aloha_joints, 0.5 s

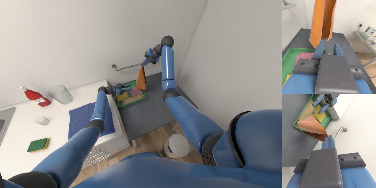R joints 5 53 81 41 -112 -141, 703 -136 1207, 26 58 -77, 25 73 64, 2. L joints -1 35 53 82 -82 -91, 659 -17 1017, 12 -98 -14, -99 -12 0, 36. Torso joints 711. Base. Head -10 52. Camera 105 -13 1630, 60 -11 -79, -17 -98 0
[-0.023, 0.606, 0.925, 1.435, -1.425, -1.594, 0.38, 0.088, 0.922, 1.415, 0.713, -1.961, -2.469, 0.02, 0.711, 0.000, 0.000, 0.000, -0.176, 0.909]

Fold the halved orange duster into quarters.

[-0.052, 0.627, 0.899, 1.410, -1.408, -1.591, 0.38, 0.089, 0.922, 1.415, 0.713, -1.961, -2.471, 0.01, 0.711, 0.000, 0.000, 0.000, -0.176, 0.909]
